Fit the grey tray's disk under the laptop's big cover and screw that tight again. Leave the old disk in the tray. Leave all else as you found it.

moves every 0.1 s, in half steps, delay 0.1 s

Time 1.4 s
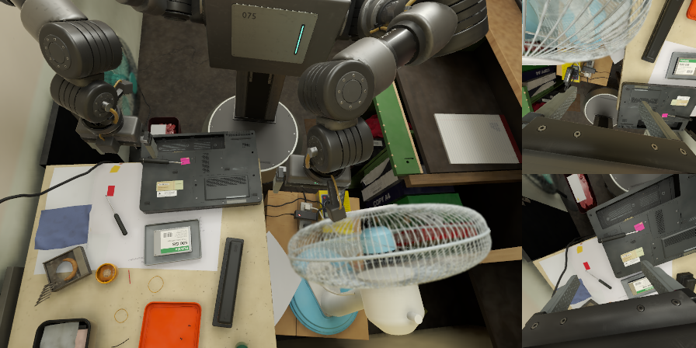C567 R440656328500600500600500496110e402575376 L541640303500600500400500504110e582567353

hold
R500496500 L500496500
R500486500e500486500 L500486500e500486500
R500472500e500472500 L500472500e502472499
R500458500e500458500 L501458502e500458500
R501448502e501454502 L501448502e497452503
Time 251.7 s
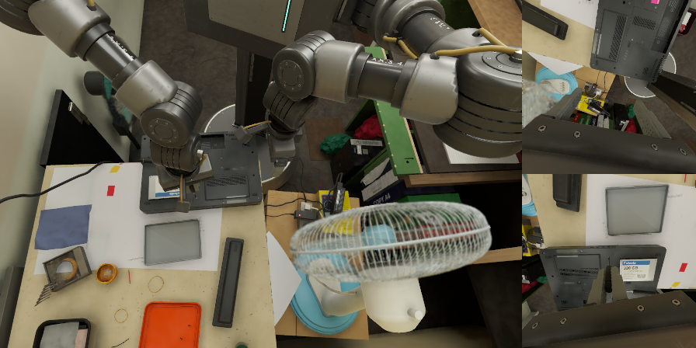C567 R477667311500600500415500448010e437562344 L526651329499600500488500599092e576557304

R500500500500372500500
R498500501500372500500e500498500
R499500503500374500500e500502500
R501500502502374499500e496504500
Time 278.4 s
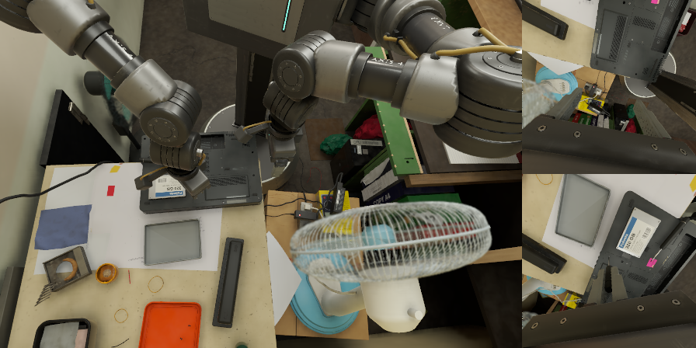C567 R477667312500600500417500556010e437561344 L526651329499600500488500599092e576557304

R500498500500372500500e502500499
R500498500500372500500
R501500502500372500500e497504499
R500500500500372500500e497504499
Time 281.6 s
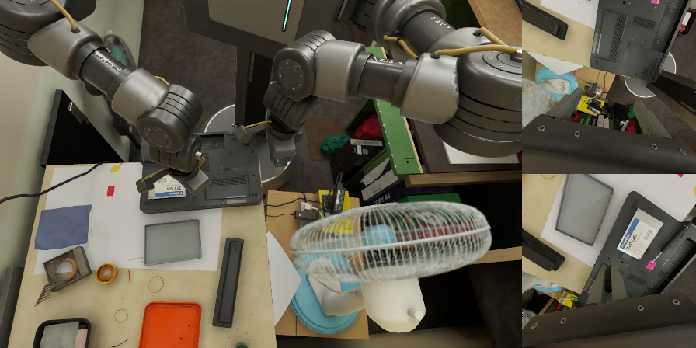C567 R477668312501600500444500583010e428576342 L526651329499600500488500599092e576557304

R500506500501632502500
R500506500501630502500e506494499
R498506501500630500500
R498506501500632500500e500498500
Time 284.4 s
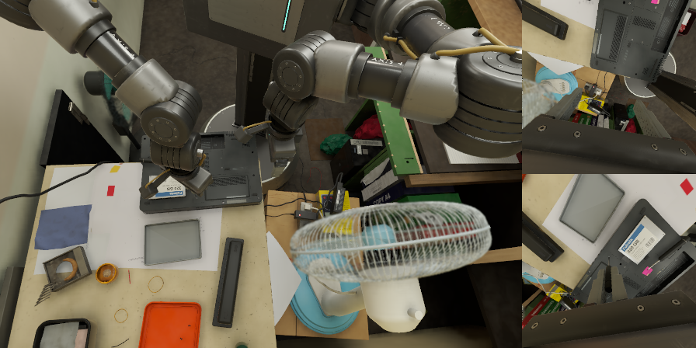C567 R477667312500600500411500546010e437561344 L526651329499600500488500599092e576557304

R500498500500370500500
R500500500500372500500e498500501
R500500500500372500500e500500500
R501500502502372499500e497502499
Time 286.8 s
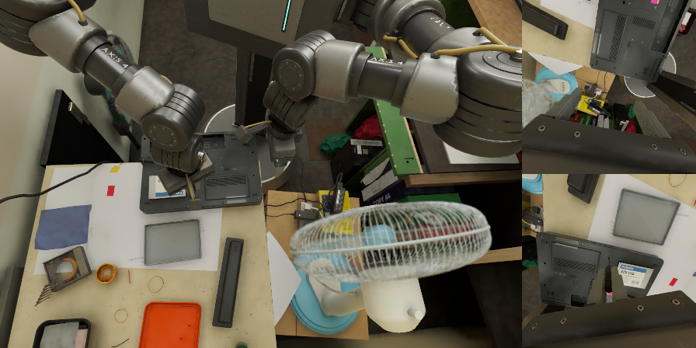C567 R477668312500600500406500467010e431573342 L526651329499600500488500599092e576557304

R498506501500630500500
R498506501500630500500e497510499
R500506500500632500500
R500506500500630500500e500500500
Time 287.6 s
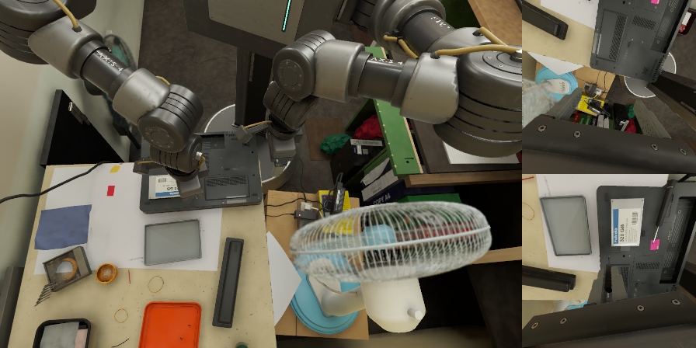C567 R477668312500600500478500597010e429575342 L526651329499600500488500599092e576557304

R498506501500630500500
R500506500500630500500e502500499
R500506500501630502500e505504498
R500506500503630501500e502500499
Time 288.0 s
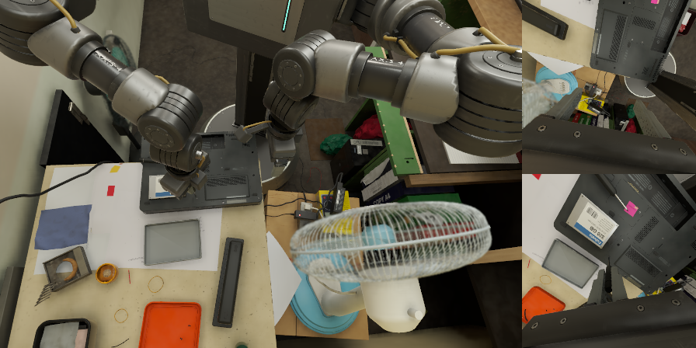C567 R477668312500600500562500578010e428576342 L526651329499600500488500599092e576557304

R498506501500622500500e502504499
R498506501500580500500
R498506501500534500500
hold
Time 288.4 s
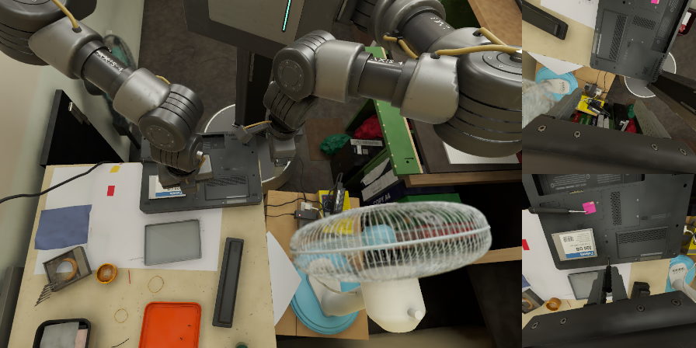C567 R477668312500600500598500521010e429576342 L526651329499600500488500599092e576557304

hold
R500500500
R500494500500492500500
R500492500500450500500
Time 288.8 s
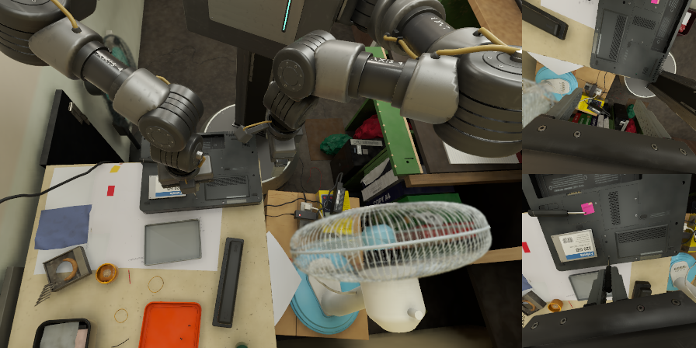C567 R477668312500600500598500520010e429576342 L526651329499600500488500599092e576557304

R500494500500402500500
R500498500500376500500e514470502
R502500499500372500500
R499498498500372500500
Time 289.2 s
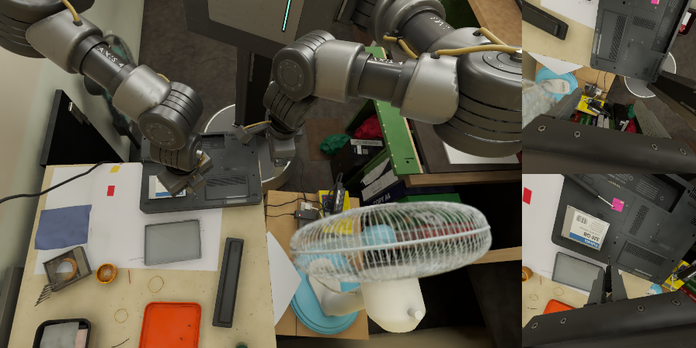C567 R477667312500600500556500583010e431570342 L526651329499600500488500599092e576557304

R500500500500372500500e518468505
R500498500500372500500
R500498500500370500500
R500498500500372500500
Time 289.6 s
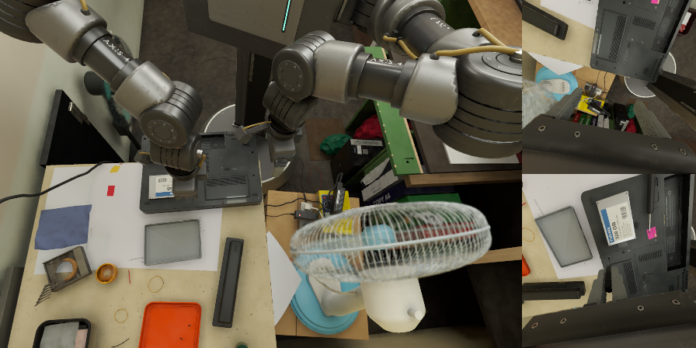C567 R477667312500600500471500596010e434565343 L526651329499600500488500599092e576557304

R500500500500370500500e522470505
R500500500500372500500
R500500500500372500500e512486503
R500500500500372500500e496504500
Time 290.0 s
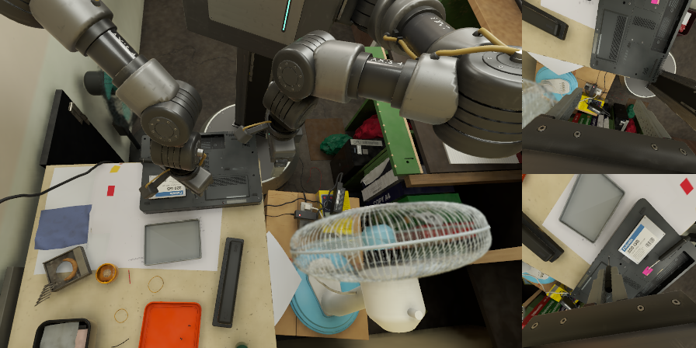C567 R477667312500600500407500536010e438560344 L526651329499600500488500599092e576557304

R500500500500372500500e496504500
R500500500500372500500e497502499
R500500500500370500500e497504499
R501500502500372500500
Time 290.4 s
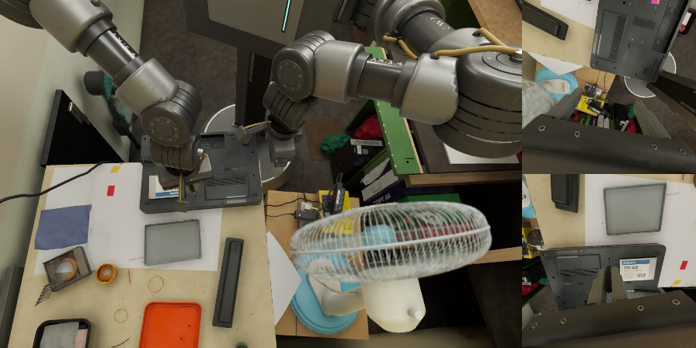C567 R477667312500600500413500450010e437561344 L526651329499600500488500599092e576557304

R500498500500370500500e500500500
R500498500502372499500
R500500500502372499500e497504499
R500502500500372500500e499506498
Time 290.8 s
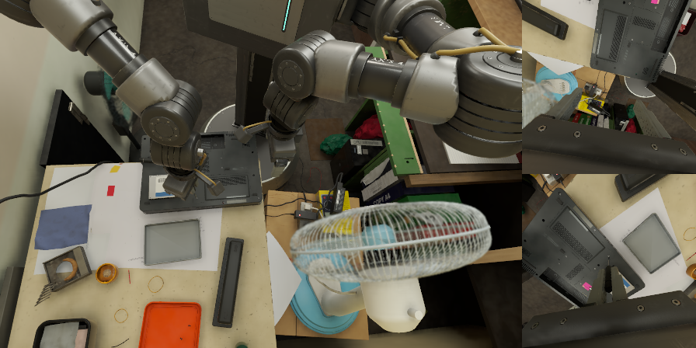C567 R477667312500600500474500403010e438560344 L526651329499600500488500599092e576557304

R501504502500380500500e497506499
R501506502500420500500
R500508500500466500500
R500506500
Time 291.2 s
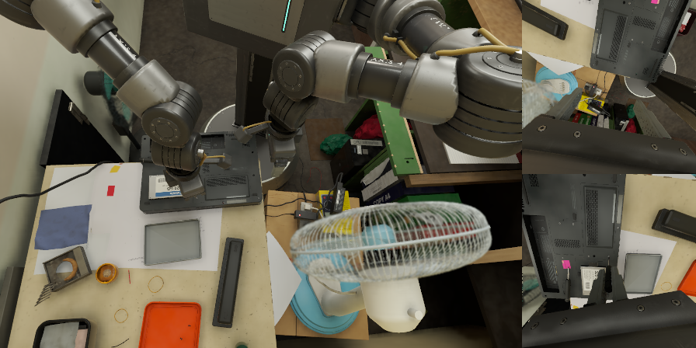C567 R477668312500600500542500409010e438561344 L526651329499600500488500599092e576557304

hold
hold
R498506501500550500500
R498506501500600500500
R498506501500630500500
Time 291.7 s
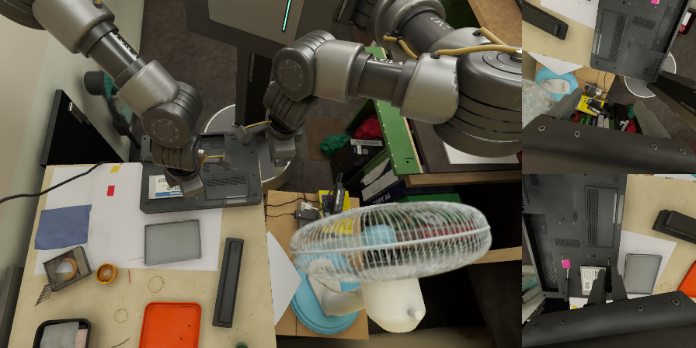C567 R477668312500600500533500406010e438562344 L526651329499600500488500599092e576557304

R499506498500632500500
R499506498500632500500
R500506500500630500500
R498506501500630500500
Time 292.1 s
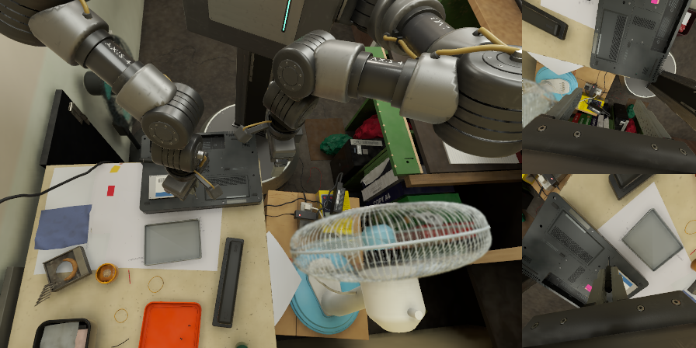C567 R477668312500600500438500421010e432570342 L526651329499600500488500599092e576557304

R498506501500632500500e483530497
R497506499500630500500
R500506500500630500500
R500506500500630500500e495516498
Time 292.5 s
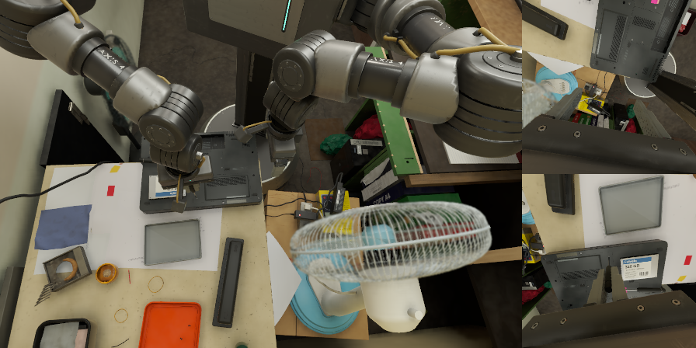C567 R477668312500600500400500499010e429575342 L526651329499600500488500599092e576557304

R498506501500632500500e497508499
R498506501500630500500e500500500
R498506501500630500500e502504499
R498506501500630500500e502502499
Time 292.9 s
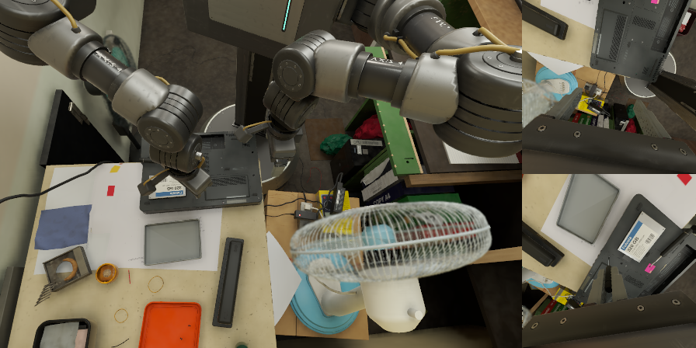C567 R477668312500600500437500578010e429575342 L526651329499600500488500599092e576557304

R498506501500630500500e504504498
R498506501500628500500e502502499
R500506500502628499500e504506498
R500506500502630499500e504504498
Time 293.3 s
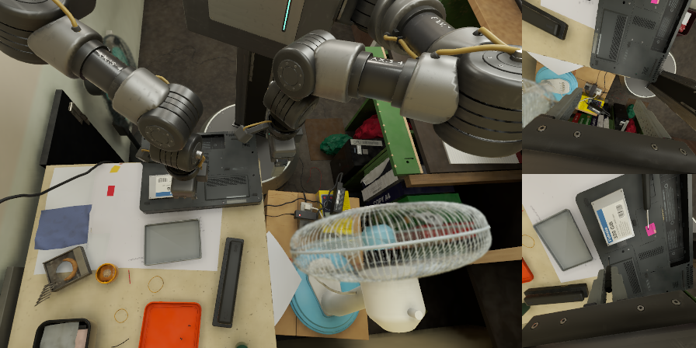C567 R477668312500600499511501599010e429575342 L526651329499600500488500599092e576557304

R500506500500628500500e504504498
R498506501500630500500e497508499
R498506501500620500500e502504499
R498506501502580499500
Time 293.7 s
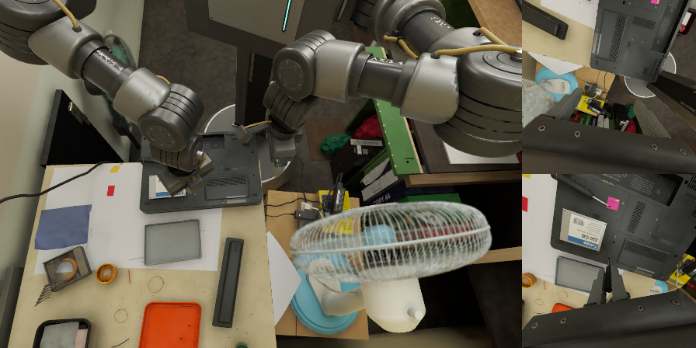C567 R477668312500600499590500543010e429576342 L526651329499600500488500599092e576557304

hold
hold
hold
R500500500
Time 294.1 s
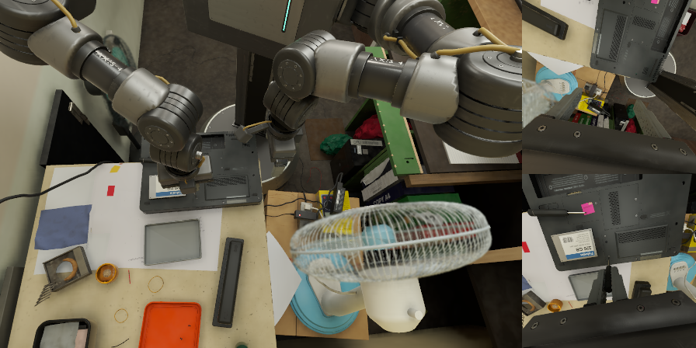C567 R477668312500600500598500520010e429576342 L526651329499600500488500599092e576557304

R500494500501492502500
R500492500500450500500
R500494500500404500500
R500498500500376500500e512470503
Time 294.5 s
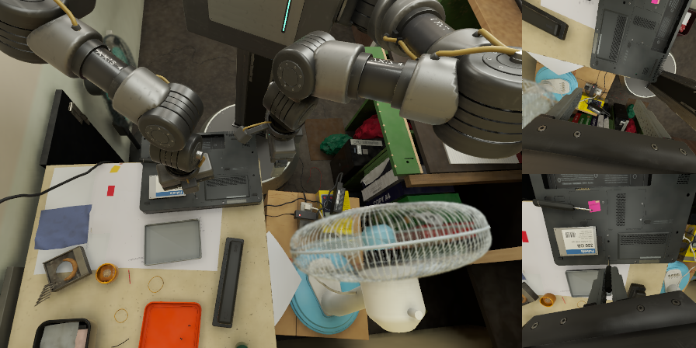C567 R477667312500600500586500551010e429573342 L526651329499600500488499599092e576557304

R500498500500372500500
R502498499500372500500
R500500500500372500500e520468504
R500500500500372500500
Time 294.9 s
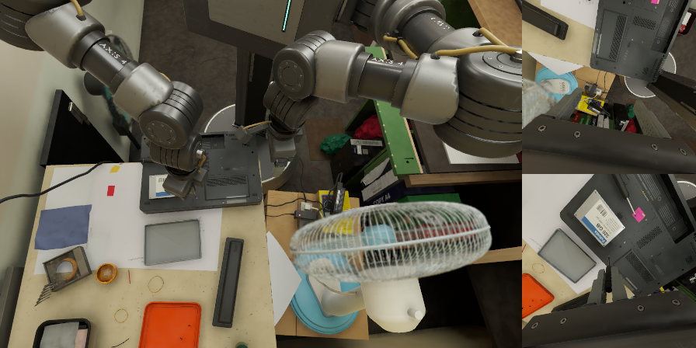C567 R477667312500600500526500597010e432569343 L526651329499600500488500599092e576557304

R500498500500372500500
R500498500500372500500
R499500498500372500500e522472505
R500500500500370500500e515480504
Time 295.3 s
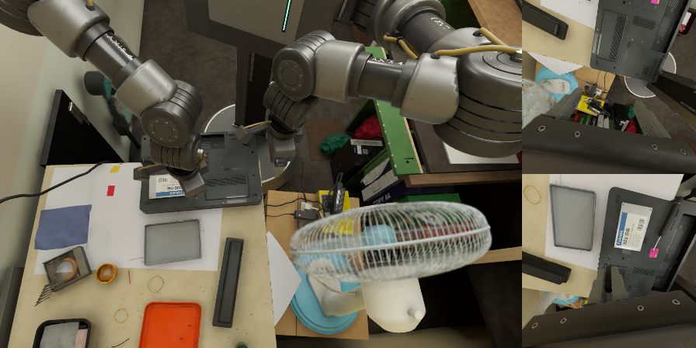C567 R477667312500600500441500580010e435563344 L526651329499600500488500599092e576557304

R502500499500372500500
R500498500500370500500e500500500
R500498500500370500500
R501500502502370499500e497504499
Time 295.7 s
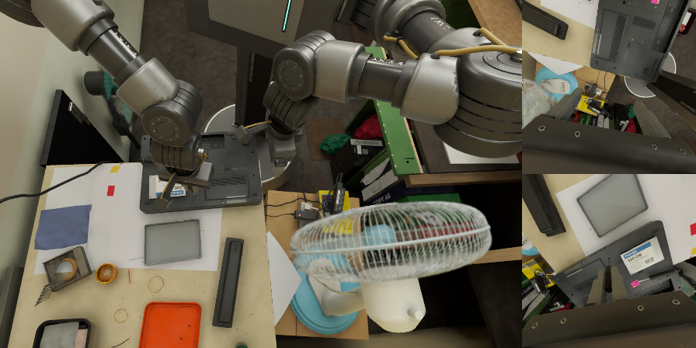C567 R477667312500600500400500492010e438560344 L526651329499600500488500599092e576557304

R500500500502372499500e497504499
R501502502500372500500e497504499
R500500500499372498500e498500501
R500498500500372500500e498500501
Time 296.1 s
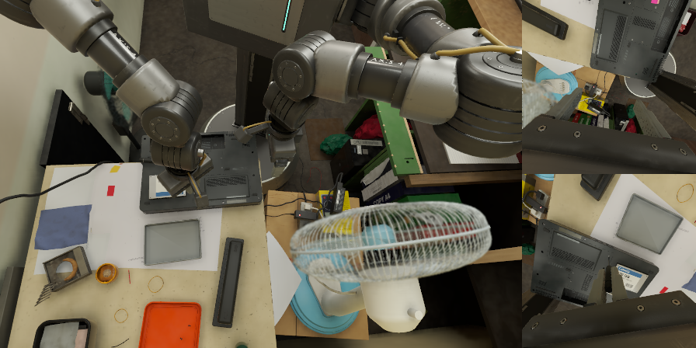C567 R477667312500600500445500417010e438560344 L526651329499600500488500599092e576557304

R500500500500372500500e500500500
R501502502500372500500e499502498
R501504502500378500500
R500506500500422500500e504502498
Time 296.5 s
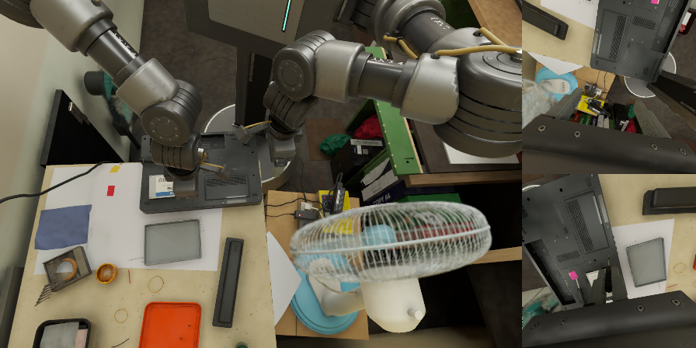C567 R477667312500600500518500402010e438560344 L526651329499600500488500599092e576557304

R498508501500466500500
hold
hold
hold
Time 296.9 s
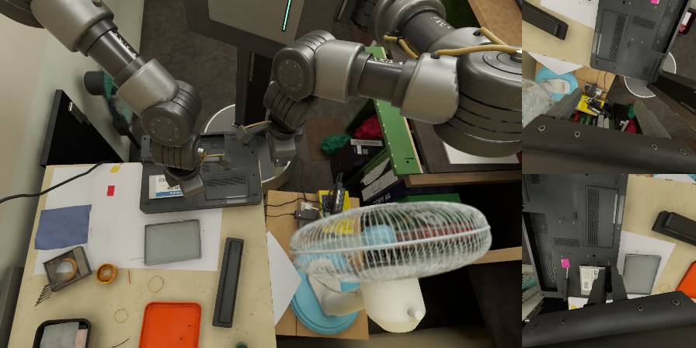C567 R477668312500600499542499409010e438560344 L526651329499600500488500599092e576557304

R498506501503544501500
R498506501503590501500
R498508501500616500500
R498506501500616500500
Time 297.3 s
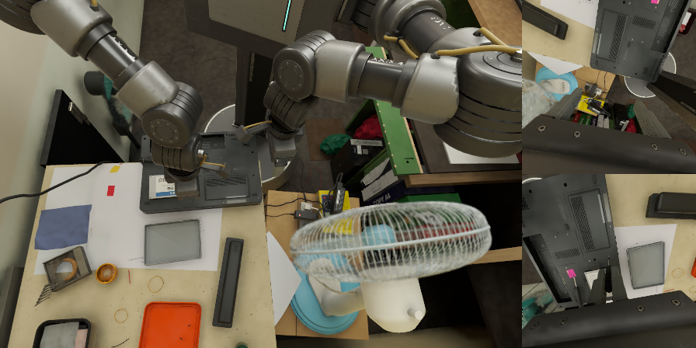C567 R477668312500600500505500400010e437563344 L526651329499600500488500599092e576557304

R498506501500616500500
R498506501500616500500
R500506500500616500500e488524497
R499506498500616500500
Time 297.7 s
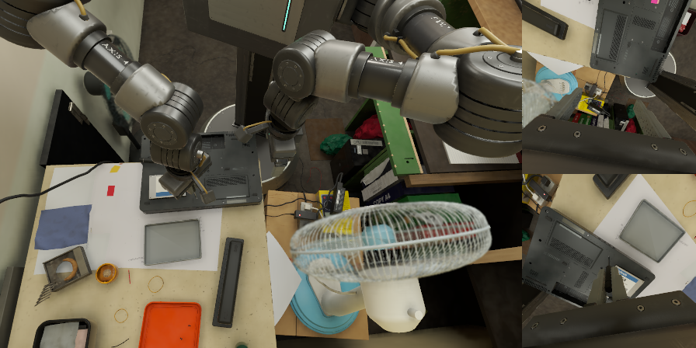C567 R477668312500600500425500434010e432569343 L526651329499600500488500599092e576557304

R499506498500614500500
R498506501500616500500
R498506501500616500500
R497506499500616500500
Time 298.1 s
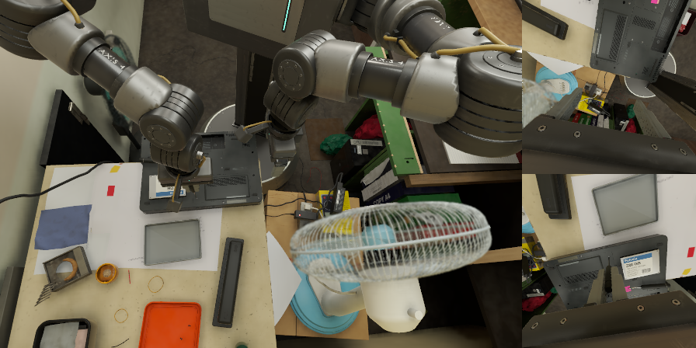C567 R477668312500600500400500508010e429575342 L526651329499600500488500599092e576557304

R499506498500614500500e499510498
R498506501500616500500
R498506501500614500500e500500500
R498506501500608500500e500500500
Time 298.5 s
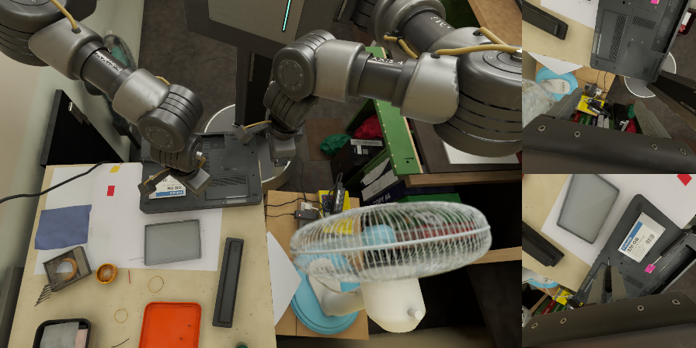C567 R477668312500600500436500577010e428576342 L526651329499600500488500599092e576557304

R499506498502570499500
R500506500501528502500
R500506500501506502500
hold
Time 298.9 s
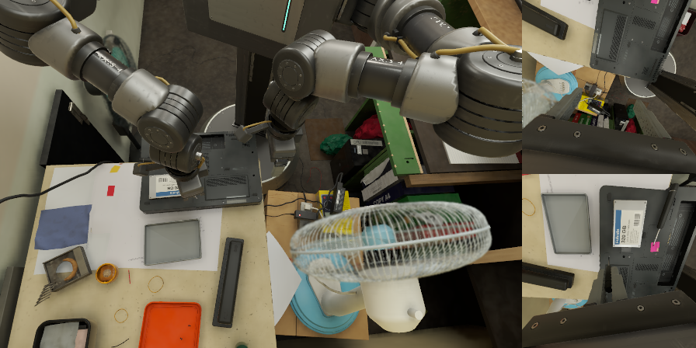C567 R477668312500600500463500593010e429576342 L526651329499600500488500599092e576557304

hold
R498510501
R496514502
hold
R497514499502500499500
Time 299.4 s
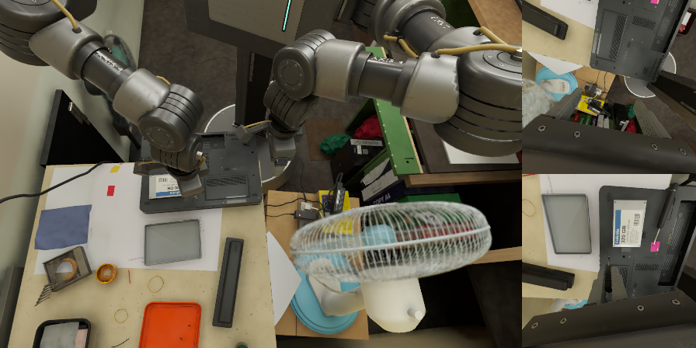C567 R477668312500600499463501593010e429576342 L526651329499600500488500599092e576557304

R497514499502508499500
R497514499500516500500
R498514501501520502500
R498514501501522502500
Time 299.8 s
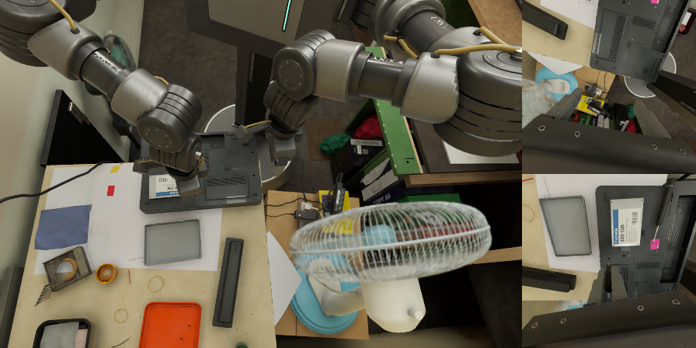C567 R477668312500600500472500596010e428577342 L526651330499600500488500599092e576557304

R498514501501522502500e504504498
R498514501500520500500e506494499
R498514501500520500500e504492500
R498514501500522500500e506496499
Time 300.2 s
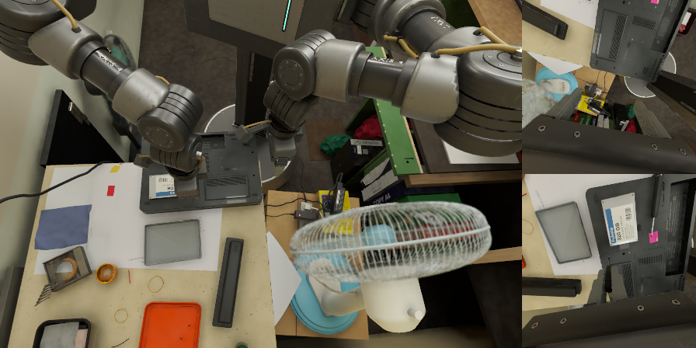C567 R477668312500600500485500599010e429576342 L526651329499600500488500599092e576557304

R497514499503522501500e504504498
R497514499503522501500e501512497
R498514501501522502500
R498514501500522500500
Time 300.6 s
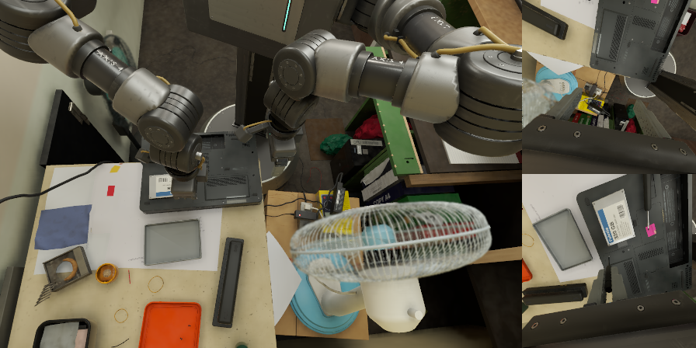C567 R477668312500600500502500600010e429575342 L526651329499600500488500599092e576557304

R498514501500522500500
R497514499502522499500
R497514499503522501500
R498514501501520502500
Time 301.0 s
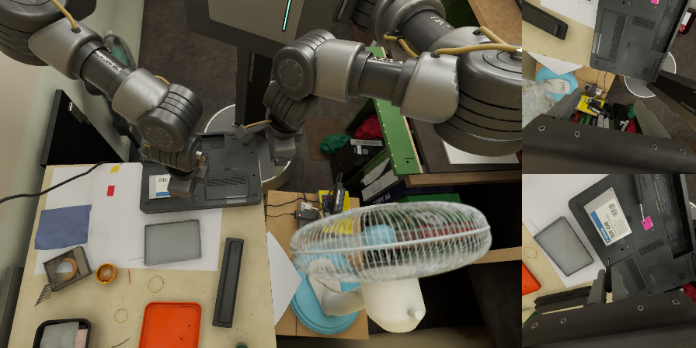C567 R477668312500600500518500598010e429577342 L526651329499600500488500599092e576557304

R498514501500520500500
R498514501500522500500e502500499
R498514501502522499500e504492500
R498514501501522502500e506494499
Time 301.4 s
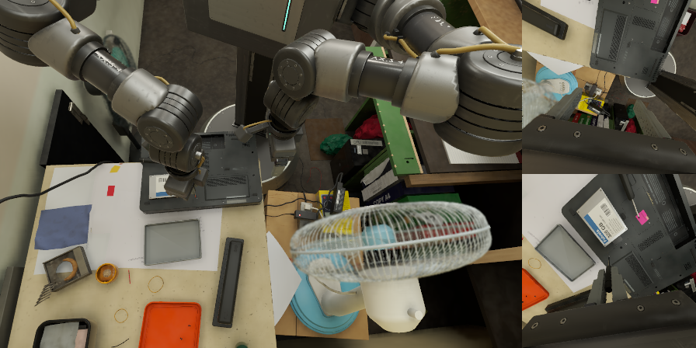C567 R477668312500600500531500595010e428577342 L526651329499600500488500599092e576557304

R498514501501522502500e504506498
R498514501501522502500e499510498
R497514499502522499500
R497514499502522499500
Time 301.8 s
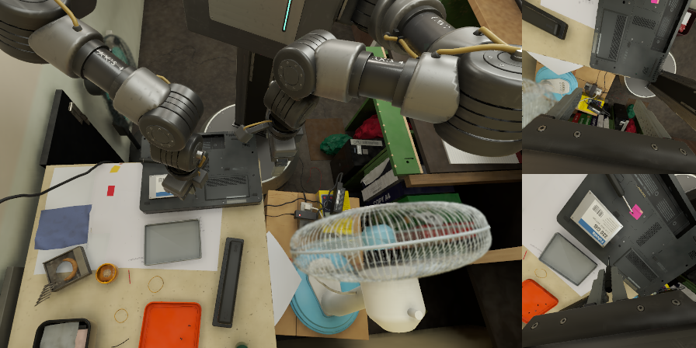C567 R477668312500600499544501590010e429575342 L526651329499600500488500599092e576557304

R497514499502516499500
R498514501501510502500
R498514501501508502500
R498514501501508502500
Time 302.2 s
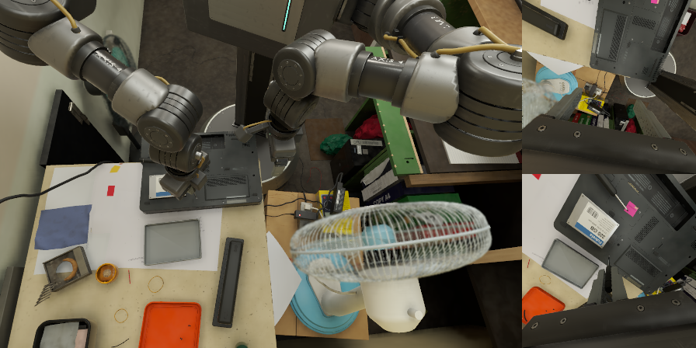C567 R477668312500600500553500585010e429576342 L526651329499600500488500599092e576557304

R498514501500508500500
R498514501500508500500
R498514501502508499500
R497514499502508499500
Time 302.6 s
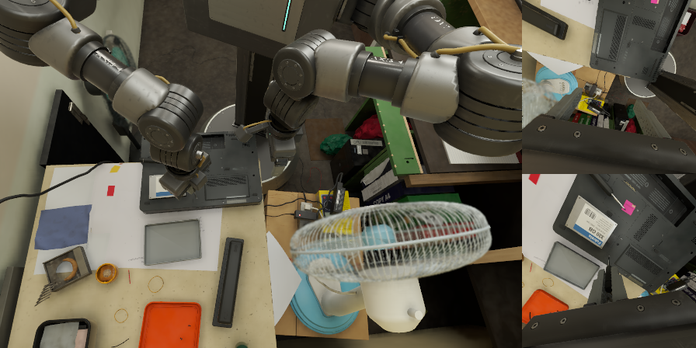C567 R477668312500600499558500581010e428577342 L526651329499600500488500599092e576557304

R498514501503508501500
R498514501501508502500
R499502498500498500500
hold
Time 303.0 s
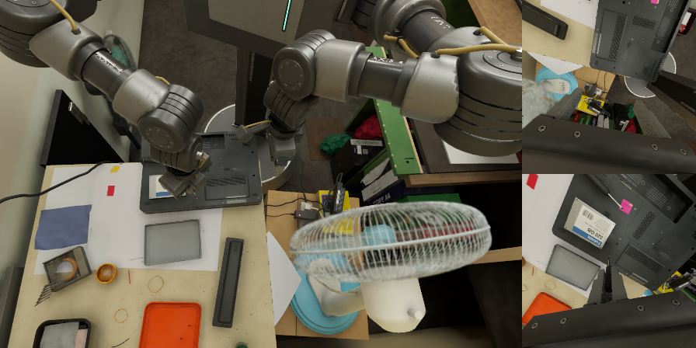C567 R477668312500600500562500579010e429577342 L526651329499600500488500599092e576557304

hold
hold
hold
R498488501498490501500
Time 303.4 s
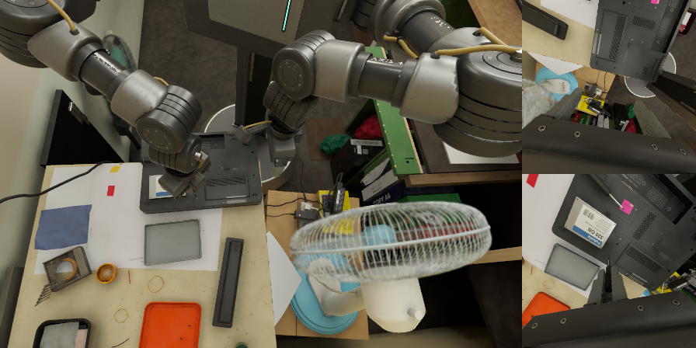C567 R477668312501600500560500580010e428577342 L526651329499600500488500599092e576557304

R499478503500478500500
R500478504500458500500
R501488506500440500500
R500496509500430500500
